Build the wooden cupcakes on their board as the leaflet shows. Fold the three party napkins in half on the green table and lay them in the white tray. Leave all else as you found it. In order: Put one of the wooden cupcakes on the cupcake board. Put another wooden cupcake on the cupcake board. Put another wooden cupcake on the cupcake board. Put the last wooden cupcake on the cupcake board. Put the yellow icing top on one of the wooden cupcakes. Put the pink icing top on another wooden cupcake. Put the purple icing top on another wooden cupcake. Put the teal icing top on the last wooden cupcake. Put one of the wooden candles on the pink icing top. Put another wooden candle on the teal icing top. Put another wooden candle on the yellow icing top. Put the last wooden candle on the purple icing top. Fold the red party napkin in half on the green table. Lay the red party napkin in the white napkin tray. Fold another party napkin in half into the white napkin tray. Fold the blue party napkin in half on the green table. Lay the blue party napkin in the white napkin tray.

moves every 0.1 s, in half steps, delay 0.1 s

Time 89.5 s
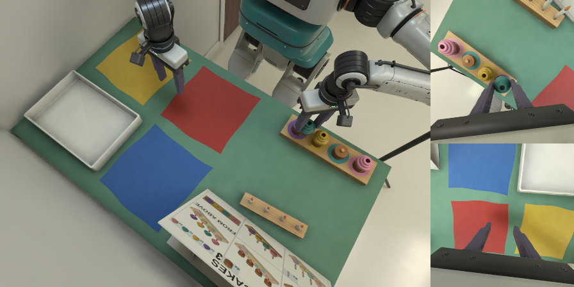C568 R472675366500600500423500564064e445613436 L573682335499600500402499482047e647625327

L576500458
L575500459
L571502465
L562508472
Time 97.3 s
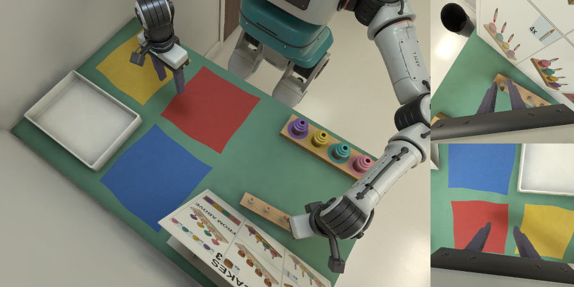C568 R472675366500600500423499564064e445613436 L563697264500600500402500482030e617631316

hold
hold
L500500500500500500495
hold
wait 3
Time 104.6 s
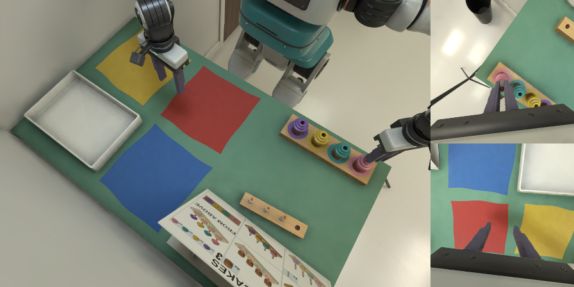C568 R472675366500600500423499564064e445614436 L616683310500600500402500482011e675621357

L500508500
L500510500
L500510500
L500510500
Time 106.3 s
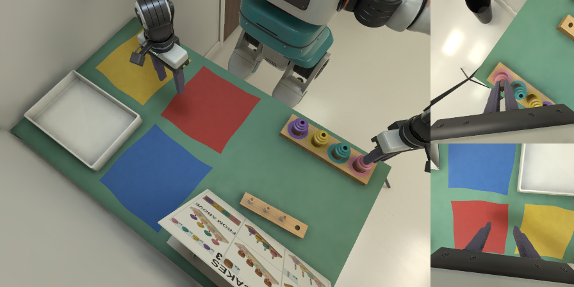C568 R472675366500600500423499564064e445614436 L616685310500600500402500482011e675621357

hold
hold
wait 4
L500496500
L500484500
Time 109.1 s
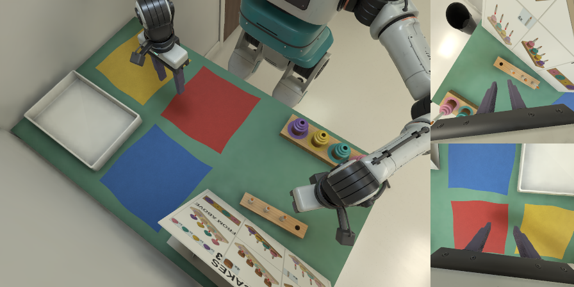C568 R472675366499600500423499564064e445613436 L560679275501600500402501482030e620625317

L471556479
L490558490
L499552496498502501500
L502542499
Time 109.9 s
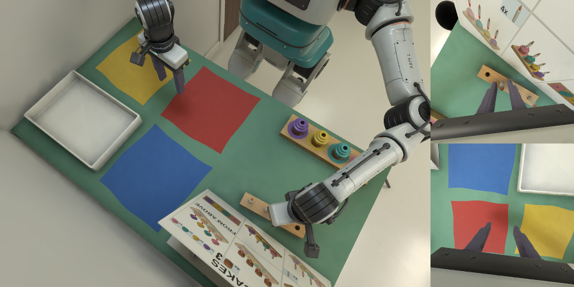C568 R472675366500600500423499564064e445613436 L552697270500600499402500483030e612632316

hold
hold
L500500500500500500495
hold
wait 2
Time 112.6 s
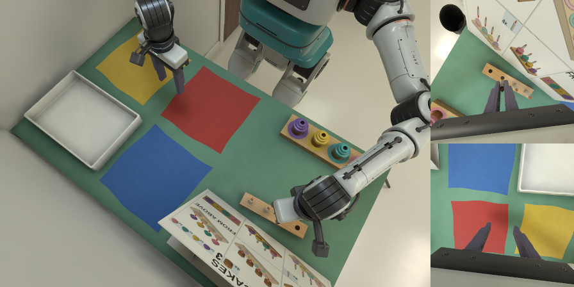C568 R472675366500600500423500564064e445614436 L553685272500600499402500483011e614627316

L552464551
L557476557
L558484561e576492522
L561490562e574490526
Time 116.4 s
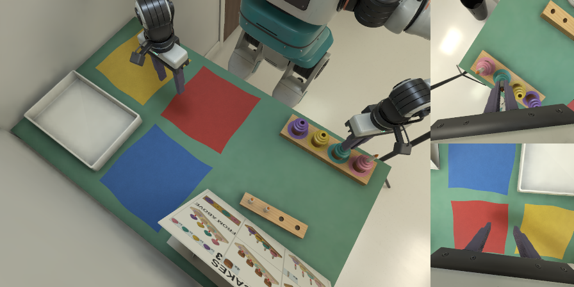C568 R472675366500600500423500564064e445614436 L601684320500600500402500482011e670621349

L500510500
L500508500
hold
hold
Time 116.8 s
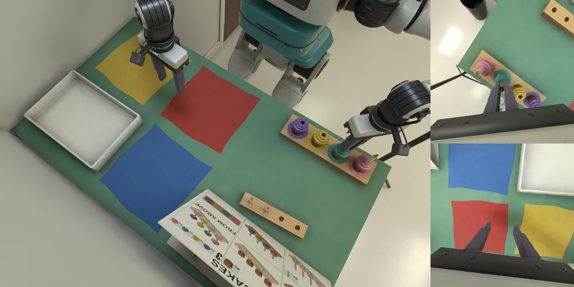C568 R472675366500600500423500564064e445614436 L601685320500600500402500482011e670621349

L500504500
hold
hold
L500500500
hold
hold
hold
L500500500500500500519
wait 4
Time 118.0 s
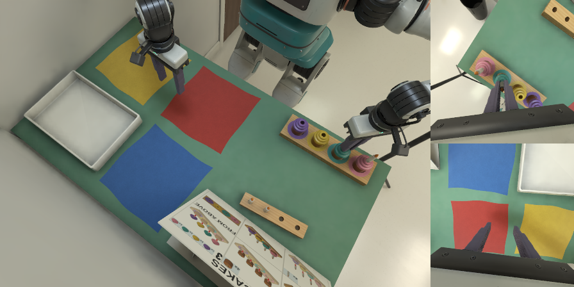C568 R472675366500600500423499564064e445614436 L601686320500600500402500482011e671621349

hold
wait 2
L500498500
L500494500
L500484500
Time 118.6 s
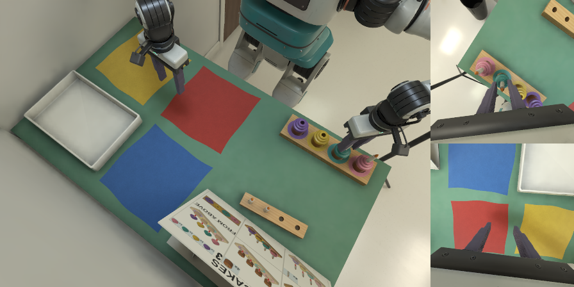C568 R472675366500600500423499564064e445614436 L601685320500600500402500482030e671621349

L500472500
L500462500
L497454500
L489448493
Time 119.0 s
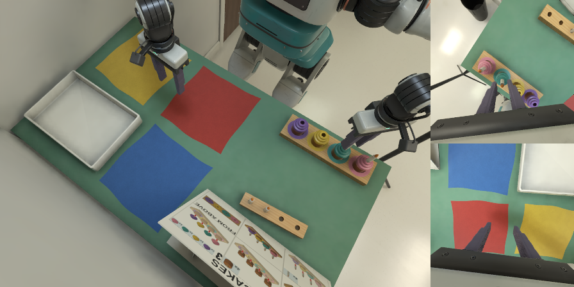C568 R472675366500600500423499564064e445614436 L601679320500600500402500482030e670621349

L476450483
L457470468
L439492454
L429506449
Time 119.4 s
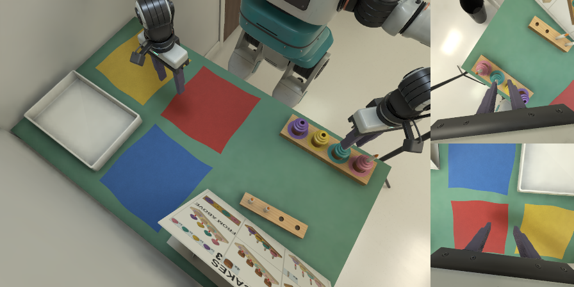C568 R472675366500600500423499564064e445614436 L594670315500600500402500482030e664622341

L427512448
L428514447
L427514445497500500500e429506454
L427514445e431502460
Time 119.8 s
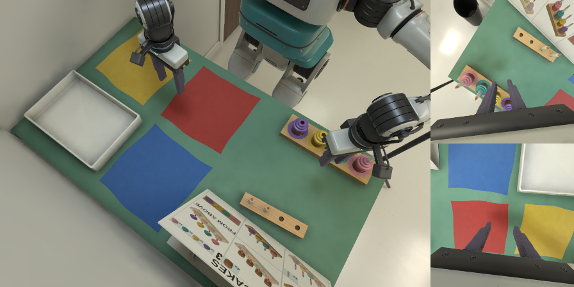C568 R472675366499600500423499564064e445614436 L580672305500600501402500482030e648625328

L428514447
L428514447
L428514447
L428518447
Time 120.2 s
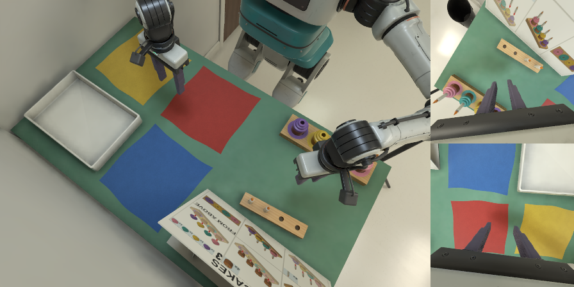C568 R472675366499600500423499564064e445614436 L564675293501600501402501482030e632626320

L430520446
L430522446
L435528449
L453542463
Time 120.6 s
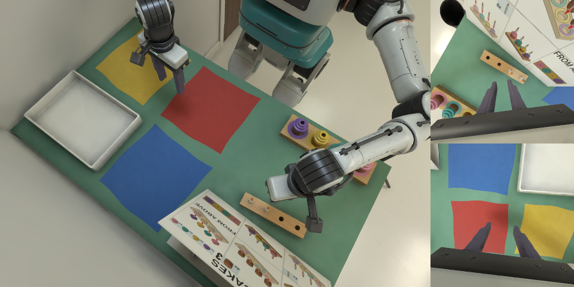C568 R472675366499600500423499564064e445614436 L549679282501600501402501482030e613627316

L472554477
L487556487
L498552494e500514500
L500542497
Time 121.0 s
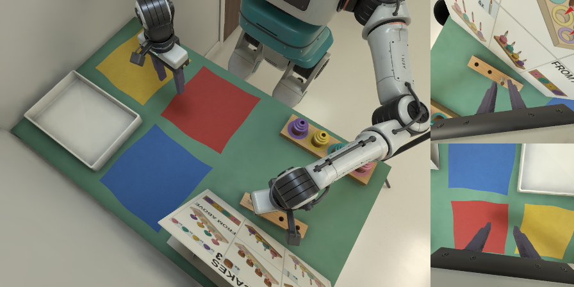C568 R472675366500600500423499564064e445614436 L541691276501600500402501482030e604631316

L500532500
L500522500
L500512500
L500506500
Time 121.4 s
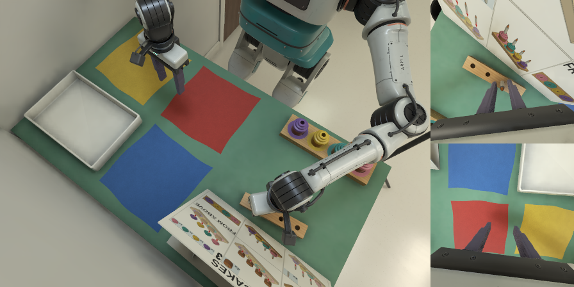C568 R472675366500600500423499564064e445614436 L541697276500600500402500482030e605633316

hold
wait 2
L500500500500500500495
hold
hold
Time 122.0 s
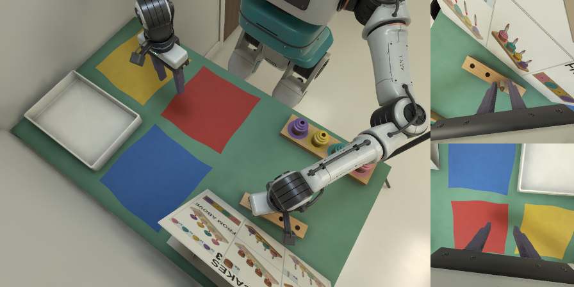C568 R472675366500600500423499564064e445614436 L541698276500600500402500482030e605634316

L500500500500500500495
L500500500500500500495
L500500500500500500495
L500500500500500500495
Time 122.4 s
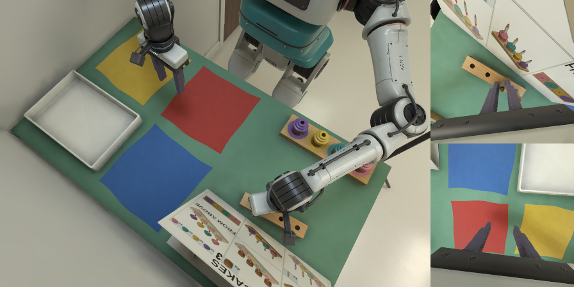C568 R472675366500600500423499564064e445614436 L541698276500600500402500482017e605634316

L500500500500500500495
L500500500500500500495
L500500500500500500497
hold
L500500500500500500497
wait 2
L500494500
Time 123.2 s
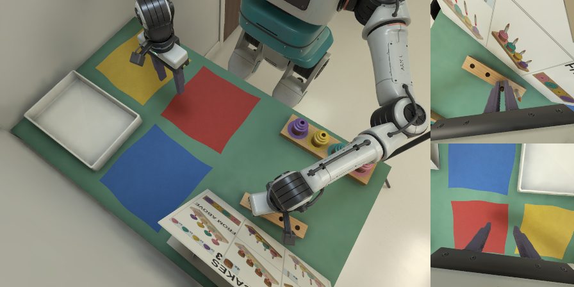C568 R472675366500600500423499564064e445614436 L541698276500600500402500482011e605634316

L500488500
L500478500
L500470500
L500458500
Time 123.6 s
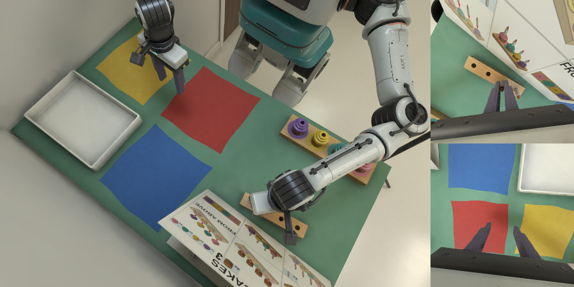C568 R472675366500600500423499564064e445614436 L541695276500600500402500482011e605633316

L502448503
L515444516
L529446531
L540454545
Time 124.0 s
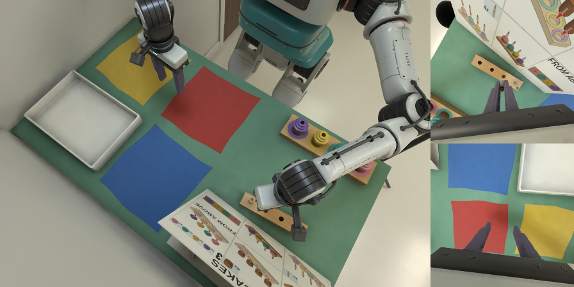C568 R472675366500600500423500564064e445614436 L543683279500600499402500482011e607629315

L547466557e565488505
L552478563
L556484565
L557490567
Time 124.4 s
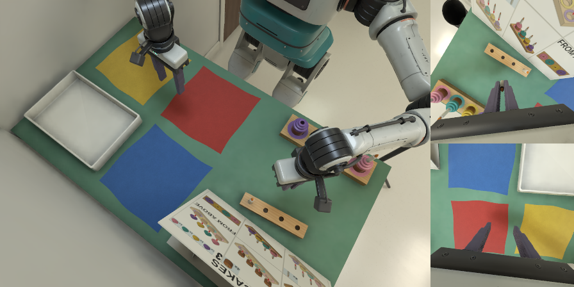C568 R472675366500600500423500564064e445614436 L554676291500600499402500482011e621627317

L556494568
L556498568
L557498567
L557500567
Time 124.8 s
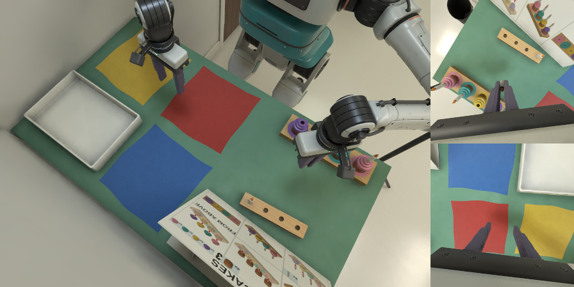C568 R472675366500600500423500564064e445614436 L565675304500600499402500482011e636627321

L555502567
L552504563
L550504560503500500500
L545506554
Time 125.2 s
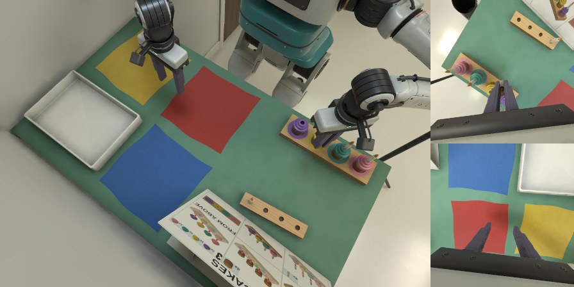C568 R472675366500600500423500564064e445614436 L577675318500600499402500482011e649626328

L537508544
L527510535
L520512525
L514510517
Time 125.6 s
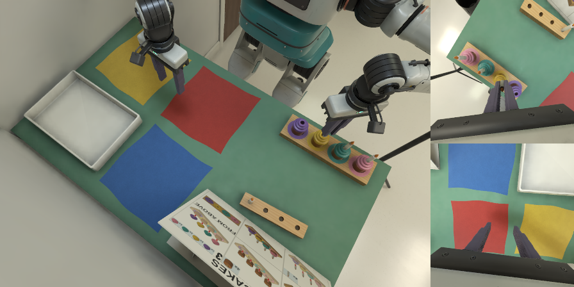C568 R472675366500600500423500564064e445614436 L586677329500600499402500482011e659624336

L509508508
hold
L500502500
hold
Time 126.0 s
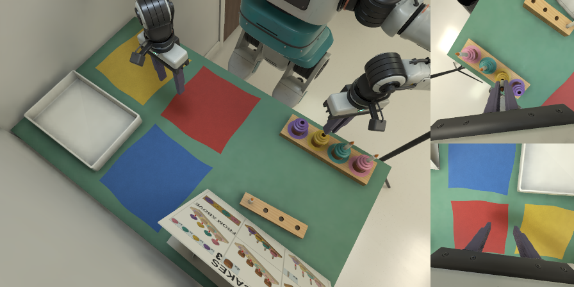C568 R472675366500600500423500564064e445614436 L587678330500600500402500482011e661623338

hold
L500502500
L498506501
L497508502
L498508501
L500508500
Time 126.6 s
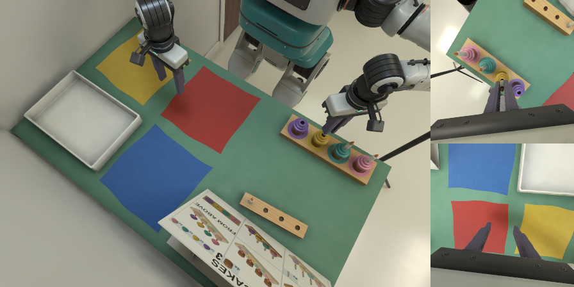C568 R472675366500600500423499564064e445614436 L587679331500600500402500482011e661623338

L500508500
L500508500
L500508500
L500508500
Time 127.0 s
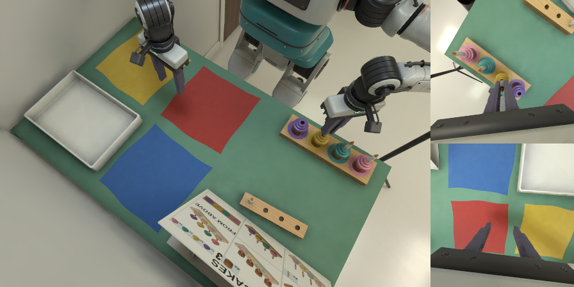C568 R472675366500600500423499564064e445614436 L587681331500600500402500482011e661624338

L500508500
L500508500
L500510500
L500510500
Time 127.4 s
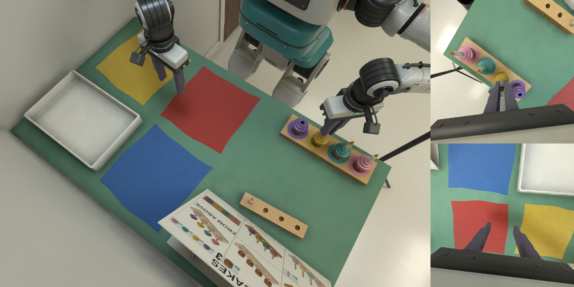C568 R472675366500600500423500564064e445613436 L587683331500600500402500482011e661624338

L500510500
L500510500
L500510500
L500510500
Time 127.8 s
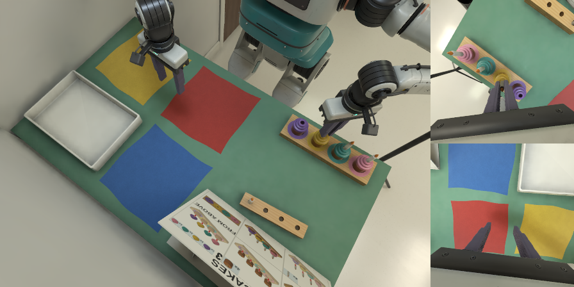C568 R472675366500600500423500564064e445614436 L587684331500600500402500482011e661624338

L500510500
hold
L500500500
hold
hold
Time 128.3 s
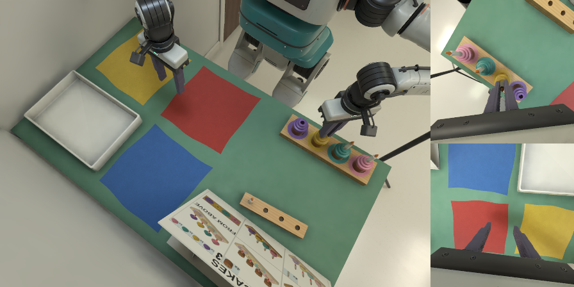C568 R472675366500600500423499564064e445614436 L587685331500600500402500482011e661624338

hold
hold
hold
L500500500500500500519
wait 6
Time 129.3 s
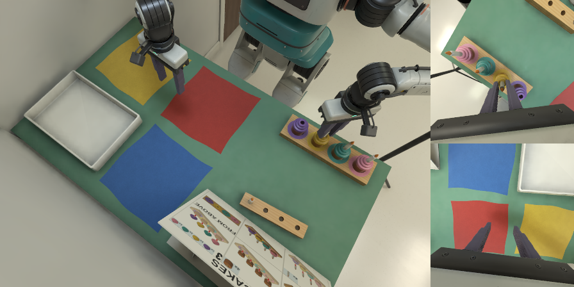C568 R472675366500600500423499564064e445614436 L587685331500600500402500482030e661624338

hold
L500496500
L500490500
L500482500
L500472500
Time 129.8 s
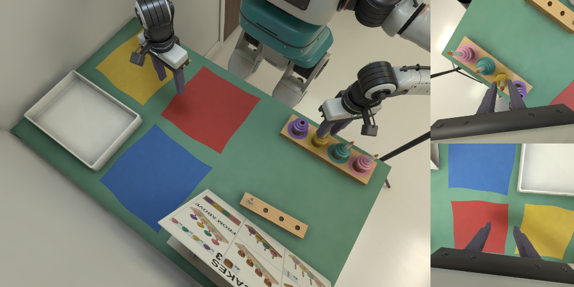C568 R472675366500600500423499564064e445614436 L587684331500600500402500482030e661624338

L498462501
L497454500
L490450490
L477452480
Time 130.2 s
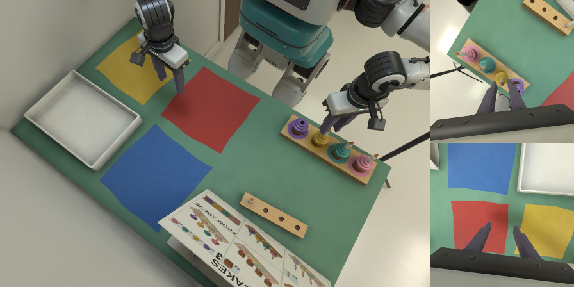C568 R472675366500600500423499564064e445614436 L586676331500600500402500482030e660623337

L457472465
L441494450
L434508442
L433512440
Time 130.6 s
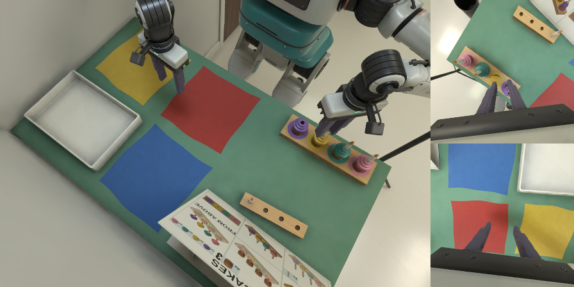C568 R472675366499600500423499564064e445613436 L578670323500600500402500482030e649625328

L432512442
L432514442e431504470
L432514442
L432514442
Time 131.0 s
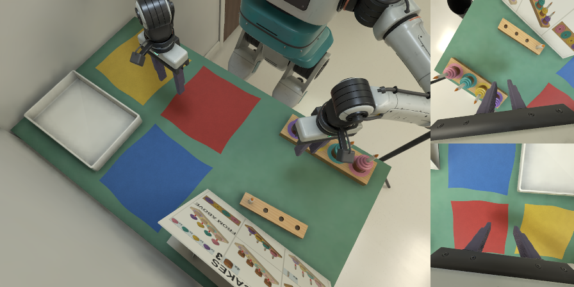C568 R472675366499600500423499564064e445614436 L563672311501600501402501482030e634628320

L432516442
L433516440
L433516440
L432518442
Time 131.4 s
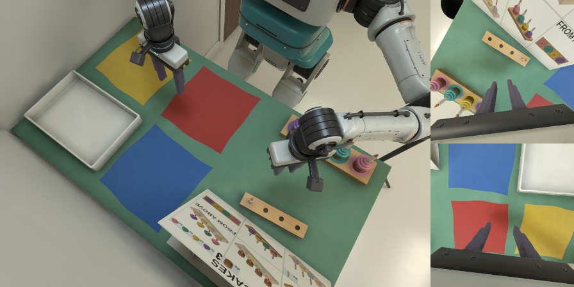C568 R472675366499600500423499564064e445614436 L548675298501600501402501482030e618629316

L434524442
L440530446498502501500
L455542459
L471554472
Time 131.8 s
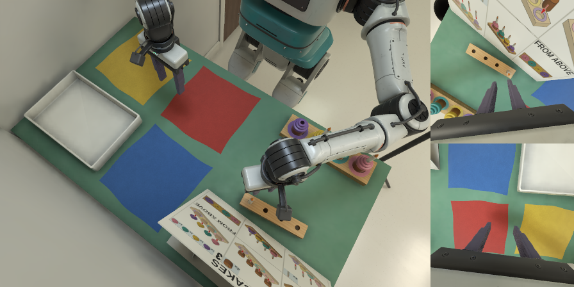C568 R472675366499600500423499564064e445614436 L534680286501600502402501483030e600630316

L486558485e492514503
L496552495e504516502
L502540499
L502534499
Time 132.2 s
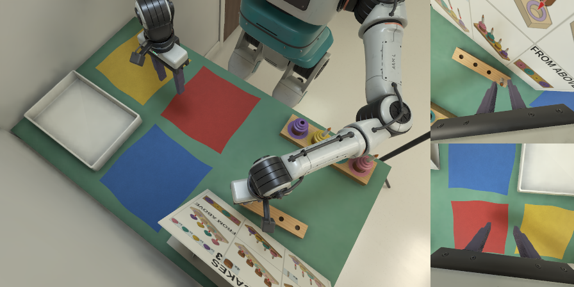C568 R472675366500600500423499564064e445613436 L530692283500600501401500483030e596633316

L499522498
L500512500
L500504500
hold
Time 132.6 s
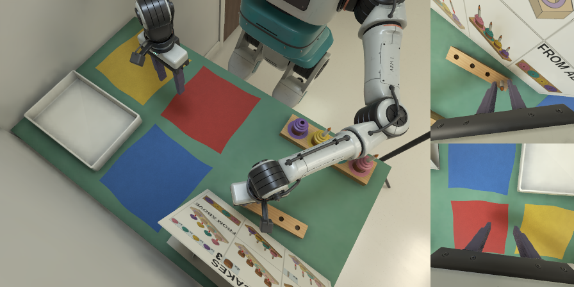C568 R472675366500600500423499564064e445614436 L530697283500600501401500483030e597636317

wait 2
L500500500500500500495
hold
L502500499
hold
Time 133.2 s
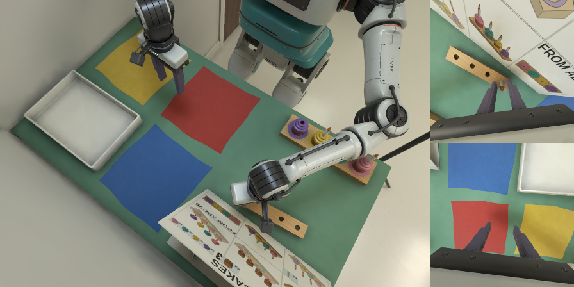C568 R472675366500600500423499564064e445614436 L530697283500600500401500483029e597636317

L500500500500500500495
hold
L500500500500500500495
hold
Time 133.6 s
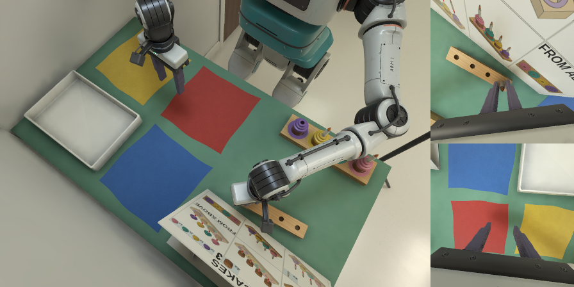C568 R472675366500600500423499564064e445614436 L530697282500600500401500483020e597636317

L500500500500500500495
hold
L500500500500500500497
hold
L500500500500500500497
L500496500
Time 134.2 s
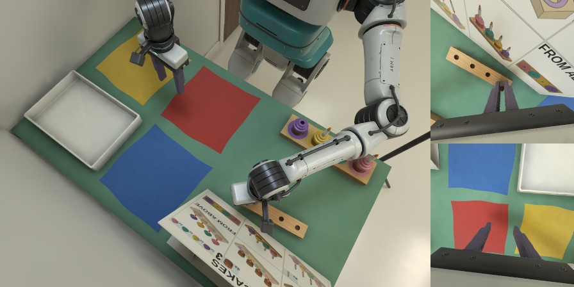C568 R472675366500600500423499564064e445614436 L530697282500600500401500483011e597636317

L500490500
L500478500
L500468500
L500456500
